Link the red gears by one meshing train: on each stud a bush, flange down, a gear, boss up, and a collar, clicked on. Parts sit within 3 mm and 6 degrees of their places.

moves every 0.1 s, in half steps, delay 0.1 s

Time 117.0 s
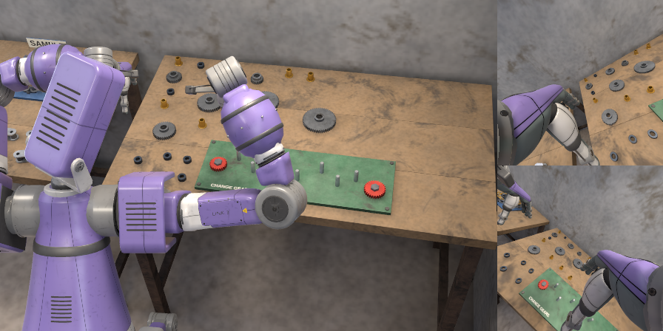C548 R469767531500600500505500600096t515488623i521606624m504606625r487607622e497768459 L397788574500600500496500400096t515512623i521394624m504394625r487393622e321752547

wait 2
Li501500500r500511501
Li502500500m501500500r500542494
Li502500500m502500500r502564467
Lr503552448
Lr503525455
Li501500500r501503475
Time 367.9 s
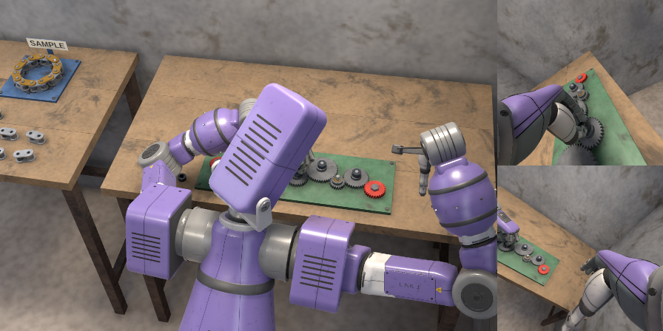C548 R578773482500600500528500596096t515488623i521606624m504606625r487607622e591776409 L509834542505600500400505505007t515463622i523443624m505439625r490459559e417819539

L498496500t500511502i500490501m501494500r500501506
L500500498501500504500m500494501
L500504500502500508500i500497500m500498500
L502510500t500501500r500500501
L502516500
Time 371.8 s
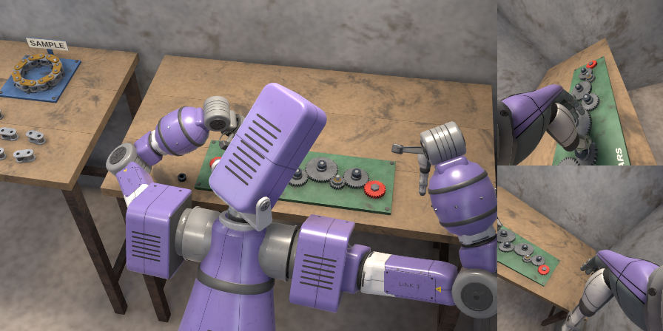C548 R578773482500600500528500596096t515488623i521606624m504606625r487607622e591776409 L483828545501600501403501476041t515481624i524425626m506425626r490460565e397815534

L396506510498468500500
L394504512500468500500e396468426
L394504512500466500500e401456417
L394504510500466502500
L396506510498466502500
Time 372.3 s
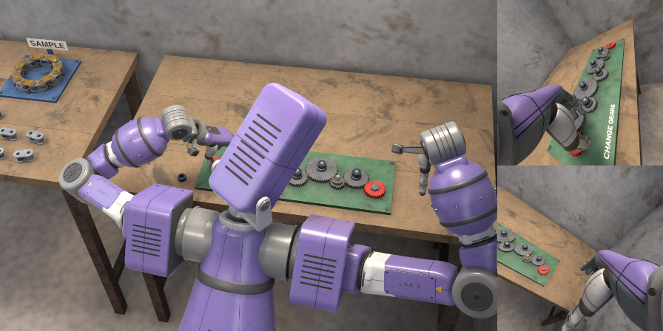C548 R578773482500600500528500596096t515488623i521606624m504606625r487607622e591776409 L456829547501600500414501449042t515482624i524425626m506425626r490460566e370808516

L396508510498468500500
L396516512500468500500
L404526510500470500500
L426538508500476500500
L452544505500484500500
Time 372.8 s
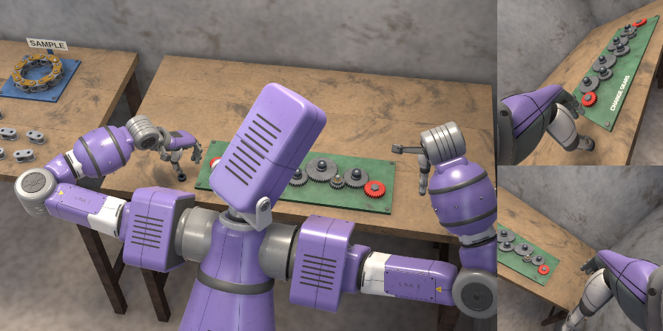C548 R578773482500600500528500596096t515488623i521606624m504606625r487607622e591776409 L430833549500600500432500427042t515482624i524425626m506425626r490460566e354787490

L478536502e497492484
L492520502500498502500
hold
hold
hold
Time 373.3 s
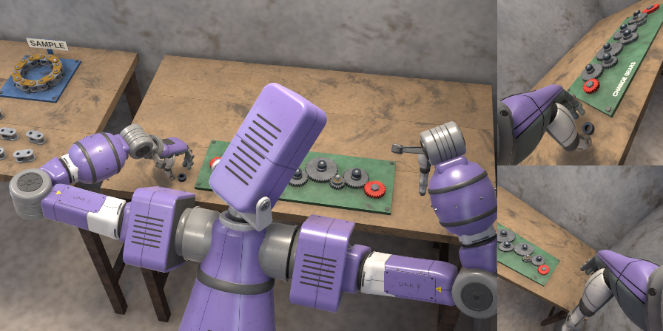C548 R578773482500600500528500596096t515488623i521606624m504606625r487607622e591776409 L426839550500600500435500424042t515482624i524425626m506425626r490460566e353782484

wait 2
L502520500t500494500i499507500m500506500
L502536500500498500500t500489500i499513500m500512500
L502536500t500488500i500514499m500513499
L500520500500500500500t500489500i500507499
L500508500t500497500i500505500m500506500
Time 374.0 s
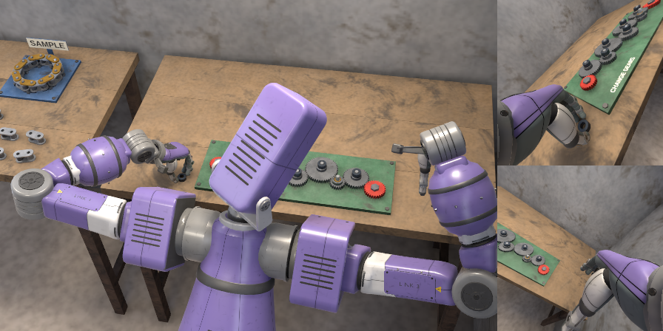C548 R578773482500600500528500596096t515488623i521606624m504606625r487607622e591776409 L426844550500600500436500423022t515473624i524436626m506435626r490460566e353783486

Lt501497499i499502500m500501500
Lt501491497i499506498m500504498r500500498
Lt502484495i499508497m500506497r500500497
L500498500t502483495i499508497m500506497
L500490500t502483495i498510497m500508497r500500497
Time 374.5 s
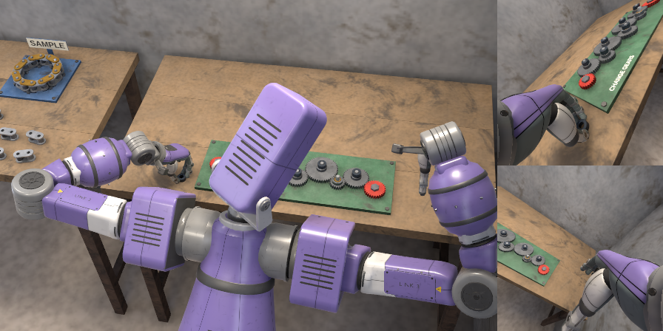C548 R578773482500600500528500596096t515488623i521606624m504606625r487607622e591776409 L426845550500600500435500424017t515470624i524439625m506438625r490460563e353784486

L500474500r500500497
L502460502500502500500
L513446504500506500500r500500497
L528440509500510500500t502486496i499508498m499506498
L560444517500522500500t501488497i499507498m499505498r500499497
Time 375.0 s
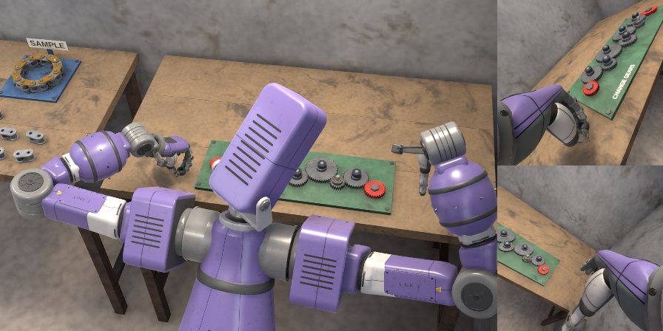C548 R578773482500600500528500596096t515488623i521606624m504606625r487607622e591776409 L428836550500600500434500425017t515471624i523439625m507439625r490460559e353783486

L588460522500532500500
L606478522500538500500m500505498
L612490521500540500500t502487496r500499499e589594621
L615498515500542500500
L616498508500542500500r499499499
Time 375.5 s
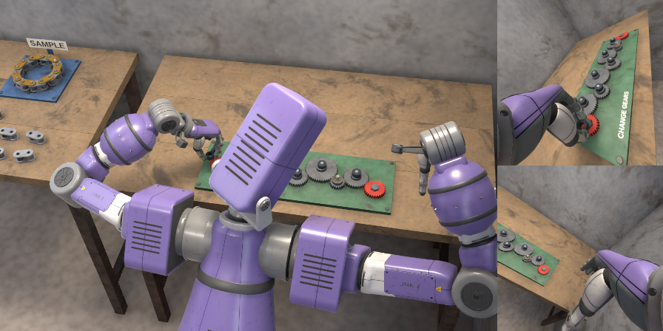C548 R578773482500600500528500596096t515488623i521606624m504606625r487607622e591776409 L452829556500600500415500448017t515471624i524439626m506438625r490458557e366806511

L615500502500542500500t501486496i499509497m500506498r499499499
L614500498502540498500
L615500494502540498500t501484495m500507497
L616500488500540500500t502483495i498509497
L613498482500540500500
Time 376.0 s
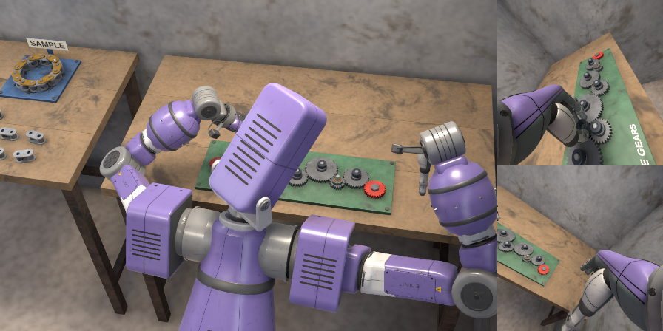C548 R578773482500600500528500596096t515488623i521606624m504606625r487607622e591776409 L481829556500600500402500482017t514470624i524439626m506438625r489457556e393815532

L612500476500542500500
L608500471502542498500
L608500467502540498500
L607498461500540498500e602484513
L605498455500540500500
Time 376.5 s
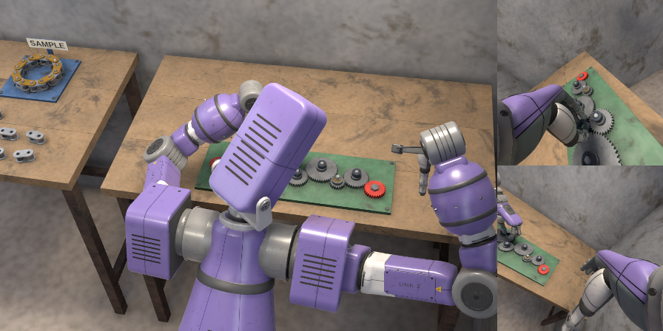C548 R578773482500600500528500596096t515488623i521606624m504606625r487607622e591776409 L509829549500600500402500519017t515470624i524439626m506439625r489457556e421815540

L603500452500540500500
L598502450500540498500
L581504456502534498500
L562506464502526498500
L536510477500514500500
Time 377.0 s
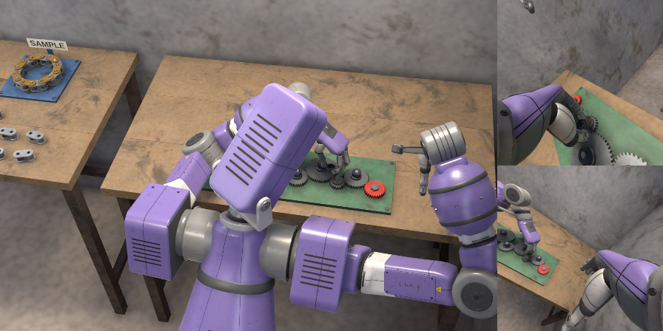C548 R578773482500600500528500596096t515488623i521606624m504606625r487607622e591776409 L534829538500600500414500551017t515470624i524439626m506439625r489457556e447811539

L517510491500506500500
L502506500
L500502500
hold
hold
hold
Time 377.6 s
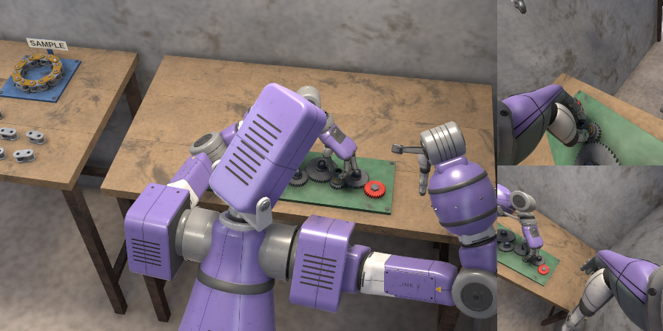C548 R578773482500600500528500596096t515488623i521606624m504606625r487607622e591776409 L537831536500600500416500554017t515470624i524439626m506439625r489457556e453811538

L500502500
L500504498
L500508498
L500510500
L500512500
L500512500
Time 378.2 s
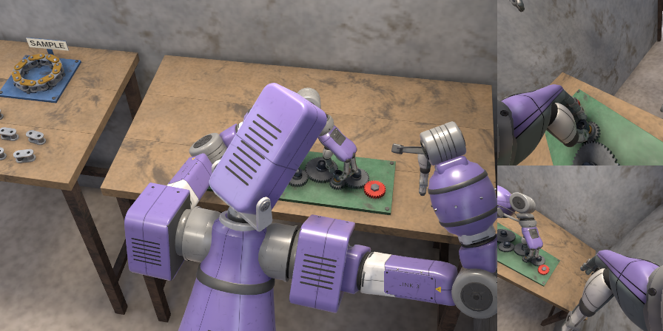C548 R578773482500600500528500596096t515488623i521606624m504606625r487607622e591776409 L537832536500600500416500554017t515470624i524439626m506439625r489457556e452812538

L500512500
L500512500t503483495i498510496
L500510500
hold
hold
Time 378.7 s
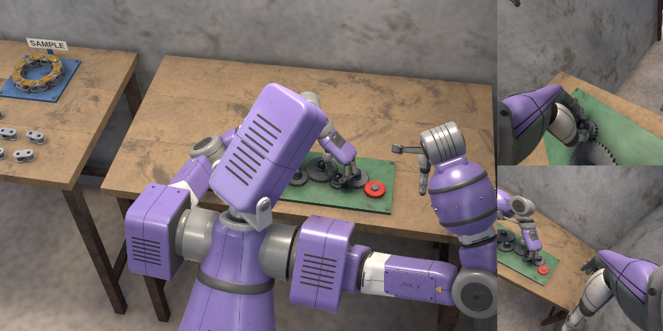C548 R578773482500600500528500596096t515488623i521606624m504606625r487607622e591776409 L537835536500600500416500554017t515471624i524439625m506439625r489457556e452814537

hold
Lt502490497i499506498m500504498
L500500500500502498500t500498500i500501500m500501500
L496496503497500496500t500501500i500499500m500499500
L495492505495500495500t500501500i500498500m500498500
L497490505497498494500t500501500i500498500m500498500
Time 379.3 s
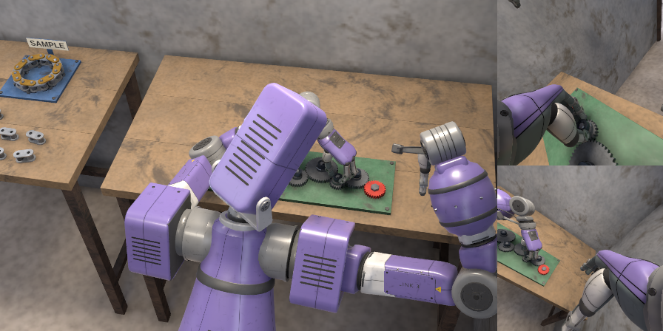C548 R578773482500600500528500596096t515488623i521606624m504606625r487607622e591776409 L537835536501600500416501555019t515472624i524438626m506438625r489457556e451814537

L498488502t500503500i500498500m500498500
Lt500501500
hold
Li500498500m500498500r500502504
Lr501503506
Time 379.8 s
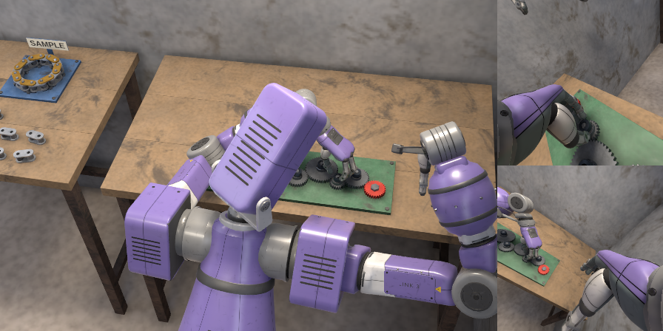C548 R578773482500600500528500596096t515488623i521606624m504606625r487607622e591776409 L536833536503600498416504554024t515474624i524435626m506435625r489457556e450814538

Lt500497500i500504500m500503500r501502510
L500500498500502500500t500495500i500506500m500505500
Li500506500m500505500
L500502500t500496500i500504500m500505500
Lt500496500
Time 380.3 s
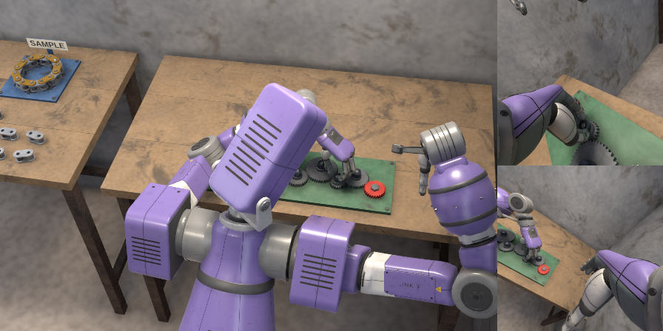C548 R578773482500600500528500596096t515488623i521606624m504606625r487607622e591776409 L536833536503600498416504555016t515469624i524439626m506438625r490460566e451814538

Lt500497499i499503499m500502499
Lt501489496i498507497m500506496r500500498
L500508500t502480493i498511496m499510495r500500497
L500514500t502481493m499511495
L498522500t502480491i498511496m499512494r500500497
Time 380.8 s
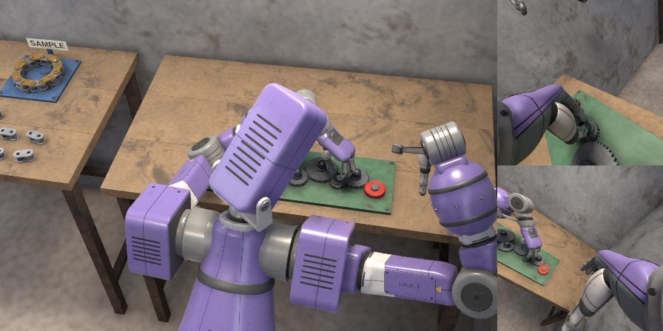C548 R578773482500600500528500596096t515488623i521606624m504606625r487607622e591776409 L537833536504600498416504555007t516463623i523443625m506439625r490459565e451814538

L498530502t502481492i498510496r500500497
L498530502t502483493i498509496m500510495
L498530502t502484494i498508497r500500497
Lt502486494i499507497m500509496
Lt501487495r500499497
L498528502m500508496
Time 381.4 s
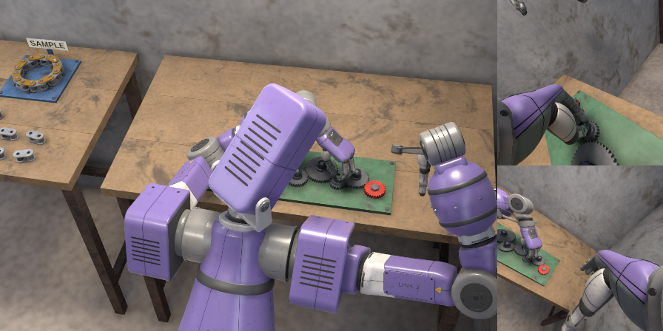C548 R578772482500600500528500596096t515488623i521606624m504606625r487607622e591776409 L537834536505600498416505555007t516463623i523443624m506440625r490459559e450815537

L498514502t501492498i499503499m500505498r500500501
L498500502t500502501i500496501m500498500r500501505
L498496502t499509502i500491501m500494500r500501508
Lt499511502i500490501m500494500
L500500500503500504500t499510502
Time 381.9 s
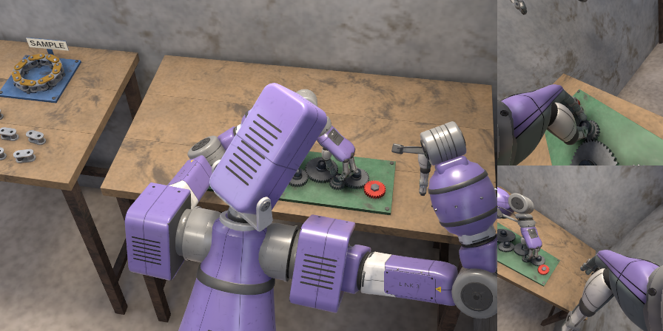C548 R578773482500600500528500596096t515488623i521606624m504606625r487607622e591776409 L537833536503600498416504555015t515467624i524437625m506436625r490460564e451814537

L500504498503500507500t500504500i500498500
L502510498503500506500
L500516500
L500512500
hold
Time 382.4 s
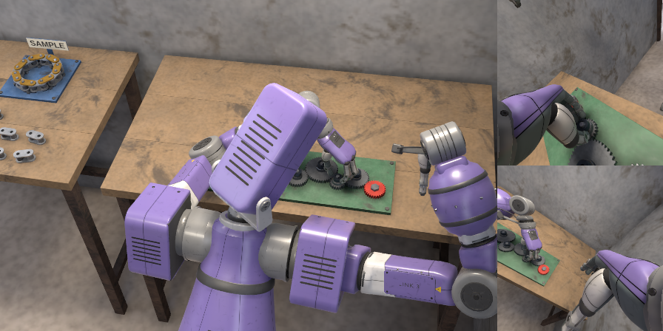C548 R578773482500600500528500596096t515488623i521606624m504606625r487607622e591776409 L537836536500600500416500555025t515473624i524433625m506433625r490460566e452814537

hold
Lt500498500i500502500m500502500
Lt500496500i500504500m500505500
hold
Lt500496500i500504500m500502500
Lt500501500i500501500
L498498502t501494498i499503499m500504498r500500499
Lt501488496i499506498m500507497r500500497
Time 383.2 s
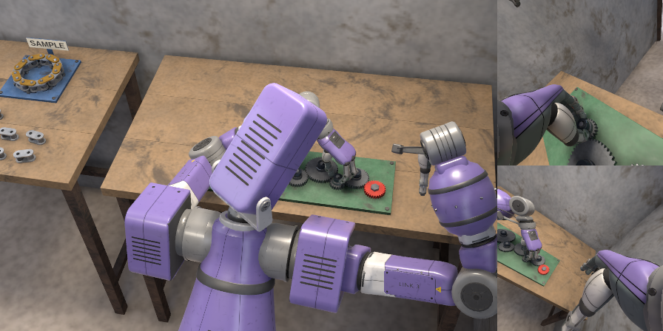C548 R578773482500600500528500596096t515488623i521606624m504606625r487607622e591776409 L537836536500600500416500555020t515471624i524436626m506436626r490460566e452814537

L500496500t502484495i499508497m500509496
L500496500r500500497
Lt501486496i499509498r500500497
hold
Lr500500497
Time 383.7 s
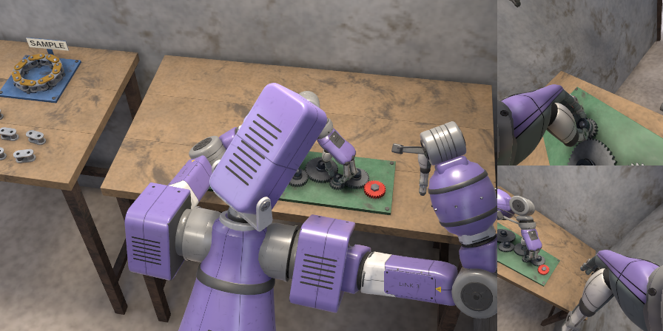C548 R578773482500600500528500596096t515488623i521606624m504606625r487607622e591776409 L537835536500600500416500555017t515469624i524437625m507437625r490460561e452814537

L500500500i498508497r500500497
hold
Lr500499498
hold
Lt501488496i499507498m499507497
L500498500t501495499i500503499m500503499
L500496500t500501500i500499500m500499500r500501501
Lt500501500
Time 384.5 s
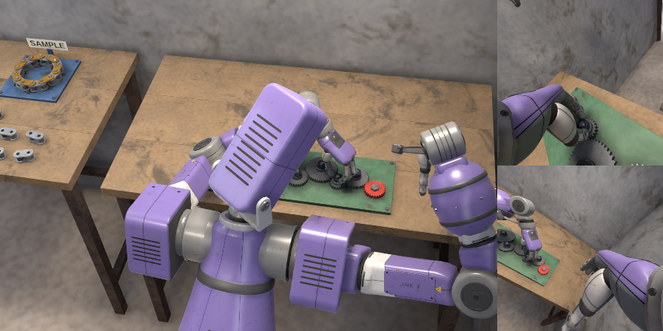C548 R578773482500600500528500596096t515488623i521606624m504606625r487607622e591776409 L537835536500600500416500555017t515469624i524437625m506437625r490459557e452814537

L498496500t500502500i500498500m500498500
L498486500t500502500i500498500m500498500
L500472500t500504500i500496500m500495500
L500444500t500509500i500491500m500490500r500500504
L500418500t500509500r500500505
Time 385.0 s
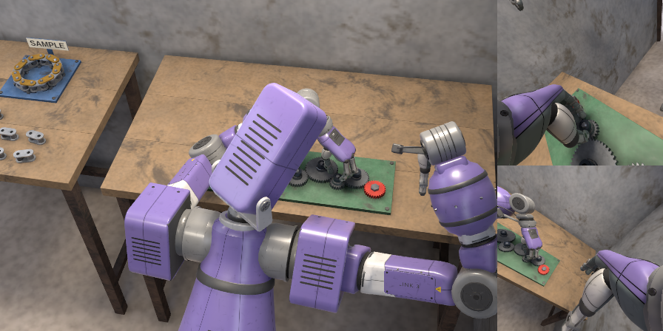C548 R578773482500600500528500596096t515488623i521606624m504606625r487607622e591776409 L536832536500600500416500555024t515472624i524433625m506433625r490460558e452813538

L500402500r500500506
L502402498r500500504
L500416500r500500503
L500438500
L500466500
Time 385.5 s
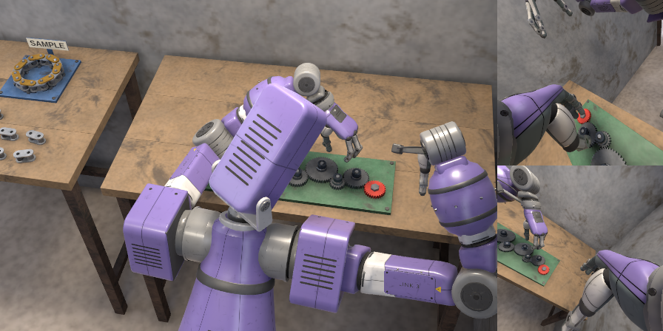C548 R578773482500600500528500596096t515488623i521606624m504606625r487607622e591776409 L537810536500600500416500555041t515481624i524425625m507424625r490460565e457799538

L500488500
L500498500
L500500500
hold
hold
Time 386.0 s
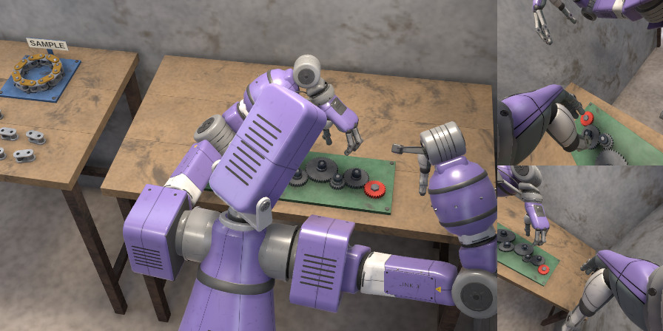C548 R578773482500600500528500596096t515488623i521606624m504606625r487607622e591776409 L537806536500600500416500555042t515481624i524425625m507424625r490460566e458796538

hold
hold
hold
hold
hold
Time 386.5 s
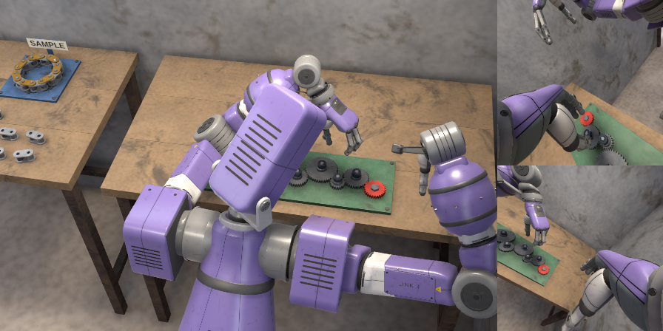C548 R578773482500600500528500596096t515488623i521606624m504606625r487607622e591776409 L537806536500600500416500555042t515481624i524425625m507424625r490460566e458796538

done
